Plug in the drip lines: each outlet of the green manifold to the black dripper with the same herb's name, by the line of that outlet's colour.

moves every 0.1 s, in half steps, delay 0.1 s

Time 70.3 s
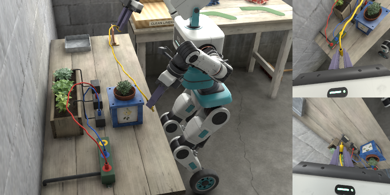C536 R461694667451585480566521428015e516652750 L502700507450587505543519588015e578686547

R385546485476524516500 L381518529519478526500
R394562478476520516500 L388532528518478525500
R410578467478518516500 L397546527518480525500e506536485
R430590456478518515500 L404564526518482525500
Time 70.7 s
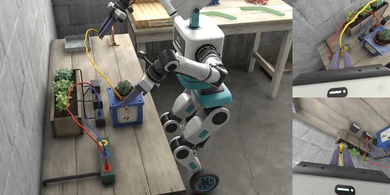C536 R439703664440576475552513416015e510657749 L479704513437577507527513596015e573690546

R452596444479516517500 L418582523516484524500
R476602435481514518500 L435598520514486523500
R498604434483512519500e470530428 L449608517511488524500
R510606437485508520500e462546431 L464614513510490526500
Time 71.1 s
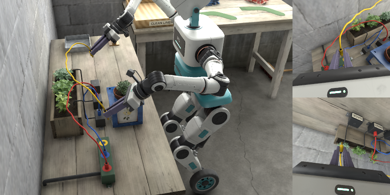C536 R427726651426562473538505408015e504661738 L459724519422563507511503599015e577701543

R514602447485504520500e463552434 L477610512508494527500
R514588462487502520500e467554444 L488598508505498524500
R512570477490502518500e473550458 L496580505501500518500
R507550490493500512500e479542473 L501556503501500513500
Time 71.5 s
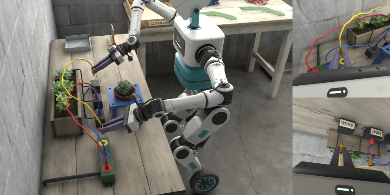C536 R430747641417547470534501406015e496672724 L454746521412547506507499600015e584711541

R502528496495500507500e488526486 L502532501500500509500
R500512500498500504500 L503512499
hold
hold
